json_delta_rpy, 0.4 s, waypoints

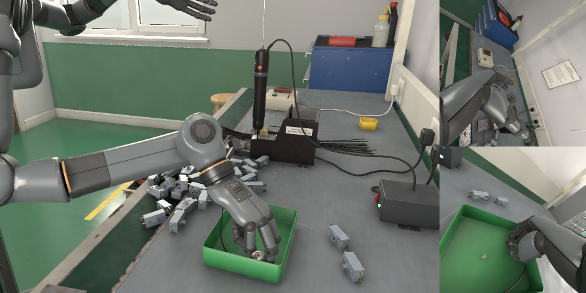R 397 -535 20, 2 -5 -100, 28 -96 5, 18, tips 19 46 121, 27 80 125, 6 82 126, -13 40 67. L 578 37 431, 39 -91 -18, -82 -42 39, 96, tips 17 13 122, 29 -106 123, 6 -107 125, -18 -107 121. Camera 112 -948 431, 43 81 -39, 88 -47 0

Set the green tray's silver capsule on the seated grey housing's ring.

{"right": {"position": {"x": 0.3, "y": 1.1, "z": 24.2}, "rotation": {"roll": 0.3, "pitch": 0.0, "yaw": 0.0}, "grip": 0.18, "thumb": {"thumb_x": -2.6, "thumb_y": -2.8, "thumb_z": 1.2}, "index": {"index_x": -0.9, "index_y": -3.8, "index_z": -0.3}, "middle": {"middle_x": 0.0, "middle_y": -2.5, "middle_z": 0.1}, "ring": {"ring_x": 0.2, "ring_y": 0.0, "ring_z": -0.1}}, "left": {"position": {"x": 0.3, "y": -0.4, "z": -0.1}}}
